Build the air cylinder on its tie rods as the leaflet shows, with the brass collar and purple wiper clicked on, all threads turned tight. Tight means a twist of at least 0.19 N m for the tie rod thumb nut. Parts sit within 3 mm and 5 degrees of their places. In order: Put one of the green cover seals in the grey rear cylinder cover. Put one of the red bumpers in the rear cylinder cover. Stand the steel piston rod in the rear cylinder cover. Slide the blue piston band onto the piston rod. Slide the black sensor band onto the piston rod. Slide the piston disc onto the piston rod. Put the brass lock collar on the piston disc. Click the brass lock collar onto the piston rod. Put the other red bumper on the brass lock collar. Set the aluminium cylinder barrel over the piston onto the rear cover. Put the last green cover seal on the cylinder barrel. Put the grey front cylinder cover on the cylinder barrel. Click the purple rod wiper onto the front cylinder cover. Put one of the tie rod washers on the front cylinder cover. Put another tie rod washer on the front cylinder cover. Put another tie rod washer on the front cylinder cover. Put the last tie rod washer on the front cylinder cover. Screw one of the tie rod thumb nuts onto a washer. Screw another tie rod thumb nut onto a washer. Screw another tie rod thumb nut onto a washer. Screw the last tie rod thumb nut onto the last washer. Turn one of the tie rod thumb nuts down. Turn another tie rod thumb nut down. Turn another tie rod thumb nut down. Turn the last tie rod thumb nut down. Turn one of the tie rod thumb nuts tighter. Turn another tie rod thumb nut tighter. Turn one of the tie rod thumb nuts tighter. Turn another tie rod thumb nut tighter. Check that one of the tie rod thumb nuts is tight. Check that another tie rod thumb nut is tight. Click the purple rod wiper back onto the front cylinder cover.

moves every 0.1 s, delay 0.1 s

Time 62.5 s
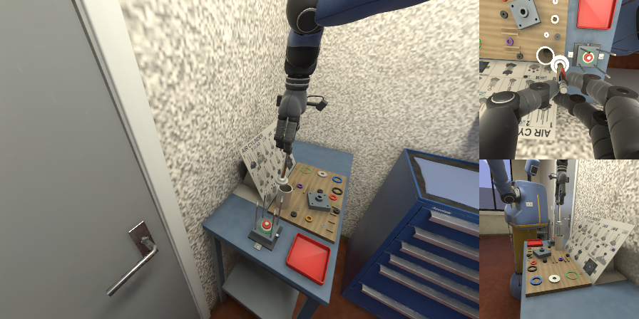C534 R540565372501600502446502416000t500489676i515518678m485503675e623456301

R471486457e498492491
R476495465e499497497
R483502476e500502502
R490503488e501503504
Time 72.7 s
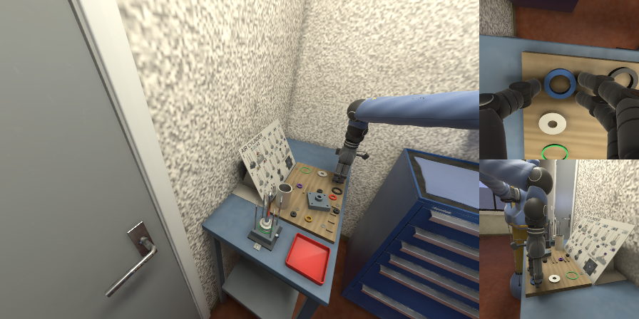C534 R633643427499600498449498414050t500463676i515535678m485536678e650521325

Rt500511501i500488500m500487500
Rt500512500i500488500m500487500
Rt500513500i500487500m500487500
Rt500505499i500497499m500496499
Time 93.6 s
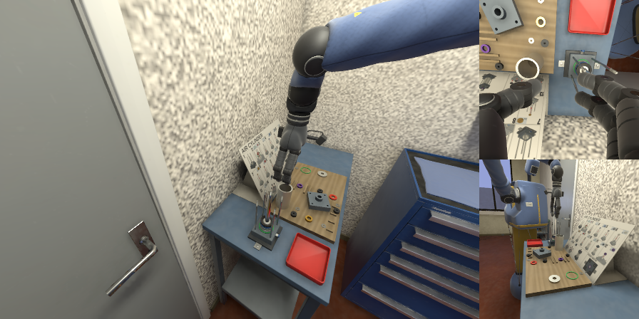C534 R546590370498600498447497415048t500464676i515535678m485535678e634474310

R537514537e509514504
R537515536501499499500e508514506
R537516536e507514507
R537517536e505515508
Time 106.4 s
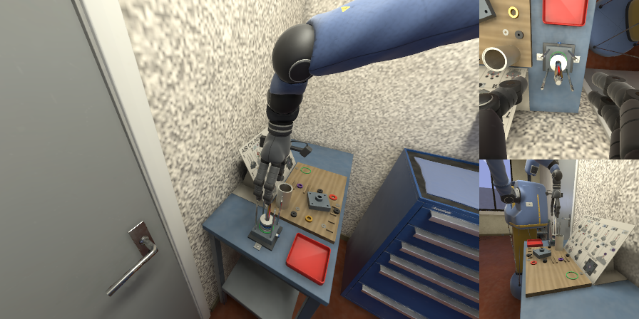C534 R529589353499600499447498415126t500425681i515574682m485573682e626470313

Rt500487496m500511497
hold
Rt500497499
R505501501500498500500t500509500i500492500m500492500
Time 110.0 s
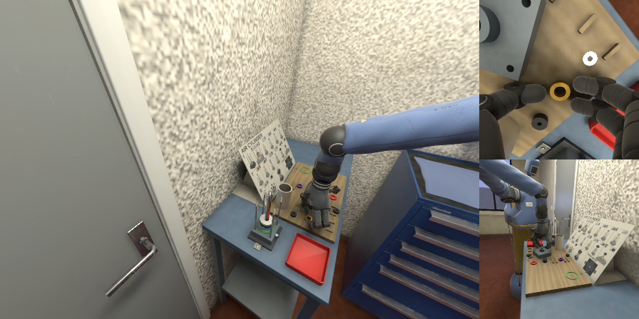C534 R574647365500600500512500401032t500472659i515526660m485526660e655509315

hold
Rt500506500i500494500m500494500
Rt500512500i500488500m500488500
Rt500508500i500492500m500493500
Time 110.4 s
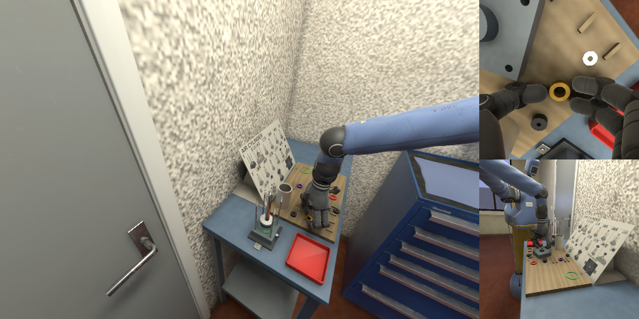C534 R574647365500600500512500401021t500478659i515521660m485521660e655509315

Rt500501499i500499499m500499499
Rt500501498i500499498m500498498
Rt500505496i500495497m500495497
Ri500495498
hold
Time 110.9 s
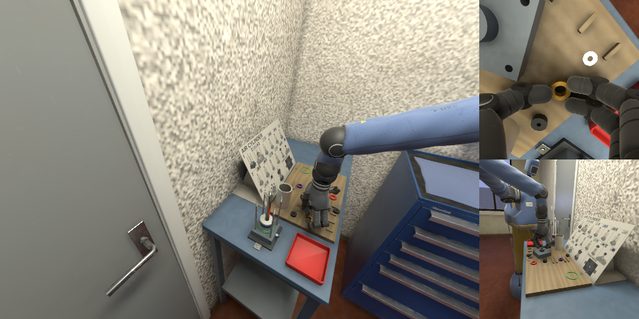C534 R574647365500600500512500401015t500480658i515518660m485518660e655509315

Rt500506497i500495498m500495498
Rm500494498
Ri500494498
Rt500507497
hold
hold
Ri500493497m500493497
R499500500
Rt500508496
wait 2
R499496500
R498489500
R497475499500503500500
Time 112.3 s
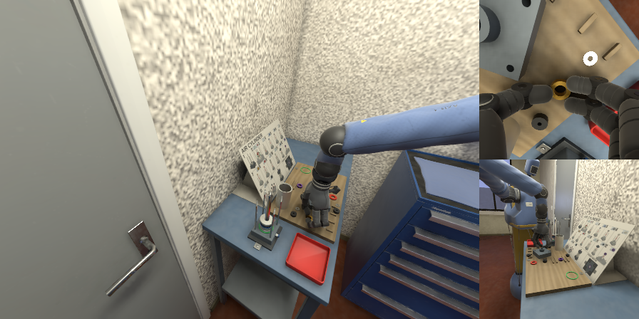C534 R574645366500600500512500401015t500480658i515518660m485518660e655508315

R495463498500506500500
R488455496500510500500e496476490
R481453494500512499500
R475454493500513499500
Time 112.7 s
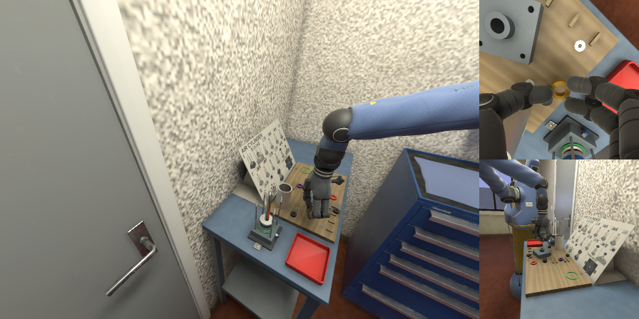C534 R571630365499600500501500400015t500480658i515518660m485518660e655502311

R472457493500513500500
R470458492499513500500e485477499
R468460490499513500500e482476501
R466461490499514500500e481477502
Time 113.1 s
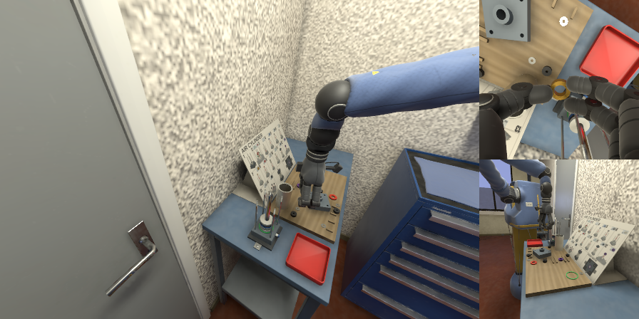C534 R558610361500600501480501402015t500480658i515518660m485518660e647488310

R464463490499513500500e480480503
R463464490500513500500e479481503
R462466489500513500500e478482504
R460469489499513501500e477483506
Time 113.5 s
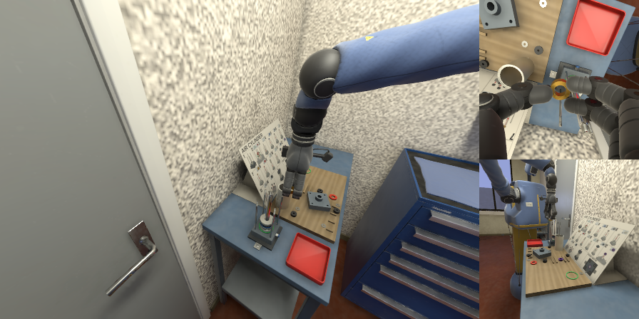C534 R543595357500600501461501408015t500480658i515518660m485518660e637478312

R461476489499512501500
R468488491500510500500
R478500494500507500500
R489504497499504501500
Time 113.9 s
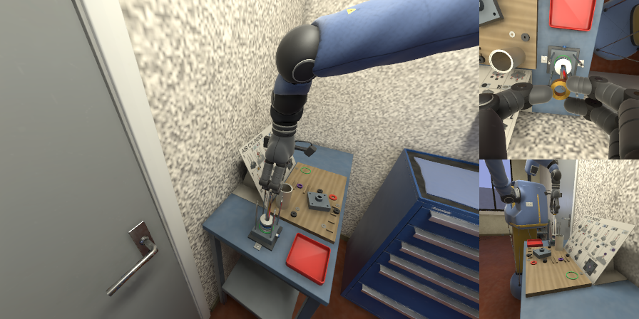C534 R531590354501600501448501414015t500480658i515518660m485518660e629474314

hold
hold
R498499498
R497500499t500510494i500492496m500492496
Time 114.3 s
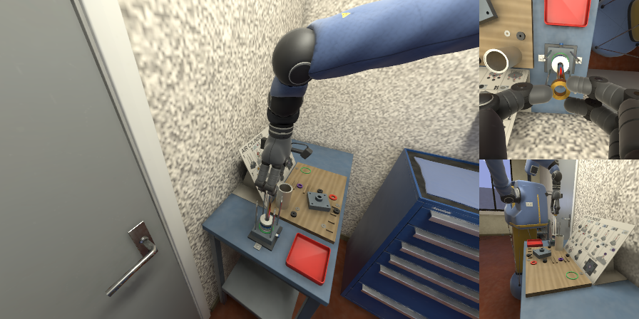C534 R530591354500600500446499416015t500480658i515518660m485518660e628475316

R497504500t500515491i500488494m500488494
R497509500t500516490i500487493m500487493
R498513499t500517490i500486493m500486493
R499515499
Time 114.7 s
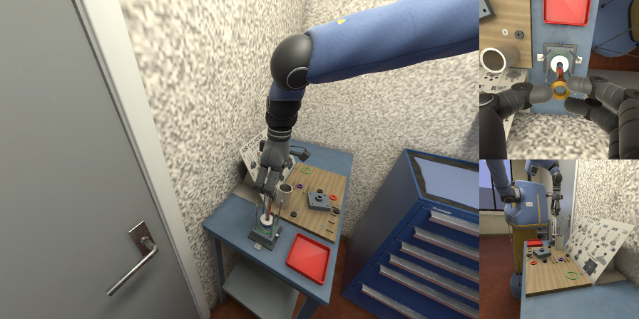C534 R529593354500600499446499416015t500481659i515518660m485518660e627476318

R499516499e500508506
R499519499
R499526499t500516491i500487494m500487494
R499534499
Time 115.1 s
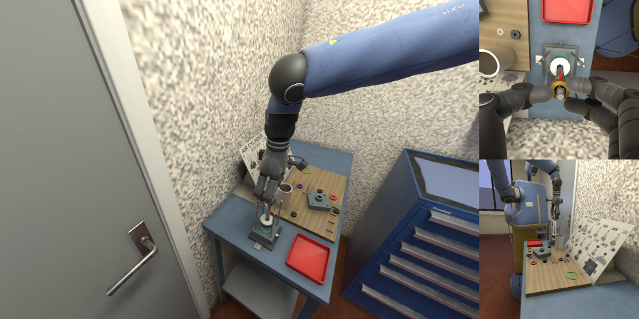C534 R529603354500600499446499416014t500481659i515518660m485517660e627482322

R499537499501500500500
R499537499t500514491i500489494m500489494e498522515
R499531499
R498522499t500510494i500492496m500492496
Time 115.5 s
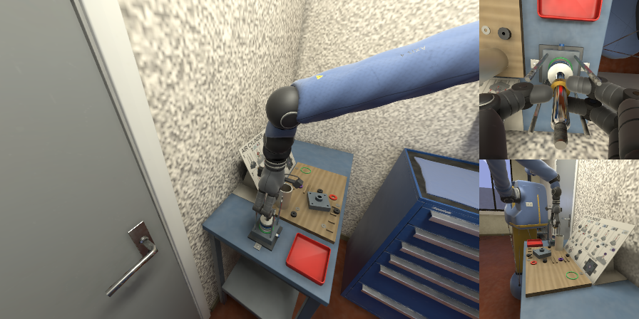C534 R529617354500600500446500416014t500481660i515518660m485517660e626489327

R499512499t500504498i500497499m500497499
Rt500499500i500501500m500501500
Rt500498500i500502500m500502500
Rt500496500i500504500m500504500
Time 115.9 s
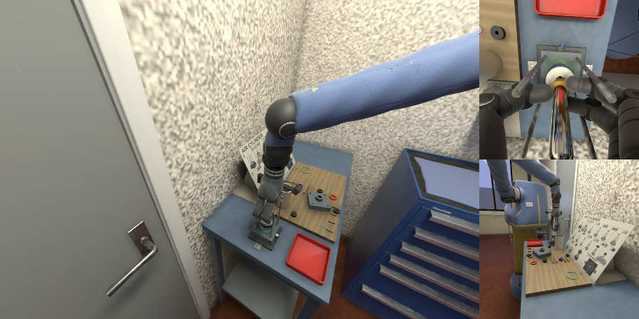C534 R529622354500600500446500416016t500480659i515518660m485518660e626493330

Rt500492500i500508500m500508500
Rt500486500i500515500m500515500
Rt500484505i500521512m500521511
Rt500481515i500520516m500519516
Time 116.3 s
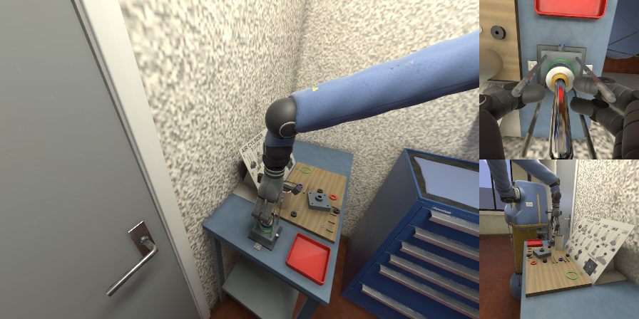C534 R529622354500600500446500416038t500469660i515529661m485529661e626493330

Rt500478515i500522514m500522514
Rt500484510m500515507
hold
hold
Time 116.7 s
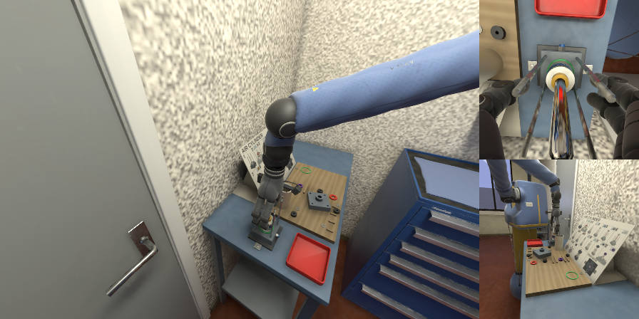C534 R529622354500600500446500416088t500444677i515554678m485555678e626493330

Rt500499499
Rt500499500
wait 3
R503493505510500493500
R507488512520500487500
